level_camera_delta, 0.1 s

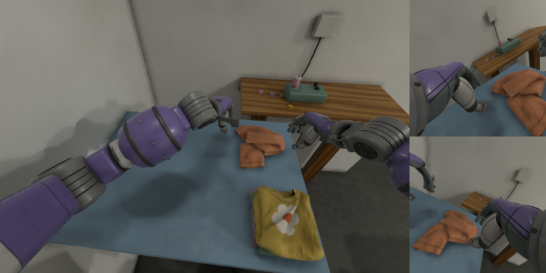R 278 419 375, -26 94 22, 8 -21 97, 43, tips 15 18 124, 21 76 125, 4 76 125, -13 76 122. L 74 418 441, 25 95 18, -27 25 -93, 43, tips 15 -18 124, 21 -76 126, 4 -76 125, -13 -76 122. Base. Head 8 48. Camera 544, 0 74 67, 100 0 0

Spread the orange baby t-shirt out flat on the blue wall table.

R493501507501500498499t500500500i500499500m500499500r500499500 L484508514502502498501t500500500i500499500m500500500r499500501 B500500500
